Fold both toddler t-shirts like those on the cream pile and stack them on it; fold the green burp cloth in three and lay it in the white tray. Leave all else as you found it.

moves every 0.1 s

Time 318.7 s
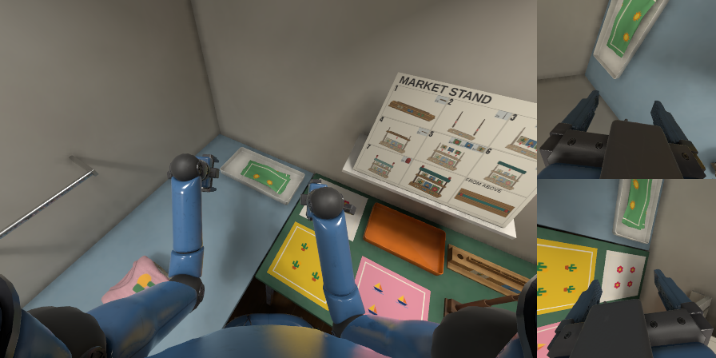C552 R536655350506582557509442581094e548658257 L449655378506582557491557418094e444653279 E500552

hold
hold
hold
hold
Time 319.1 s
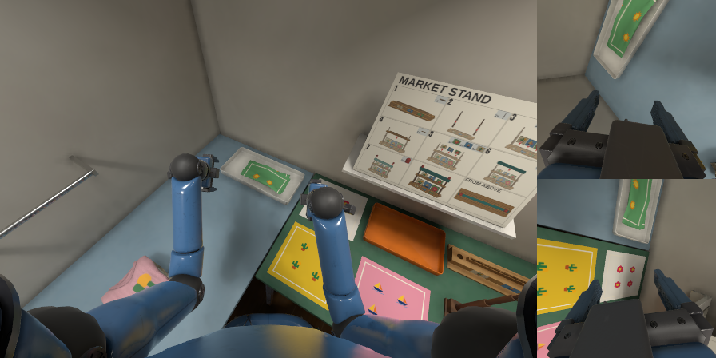C552 R536655350506582557509442581094e548658257 L449655378506582557491557418094e444653279 E500552

hold
hold
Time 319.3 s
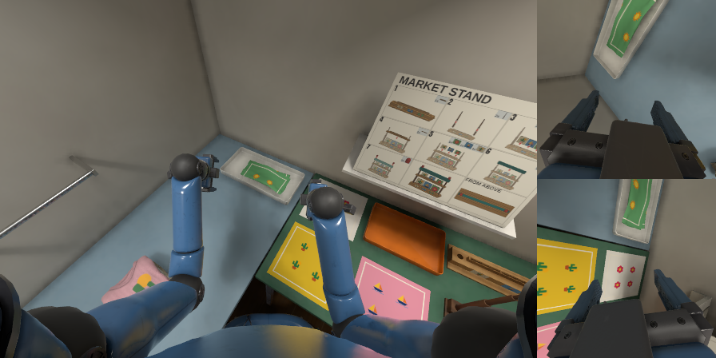C552 R536655350506582557509443581094e548658257 L449655378506582557491557418094e444653279 E500552

hold
hold
hold
hold
hold
hold
hold
L500500499
done
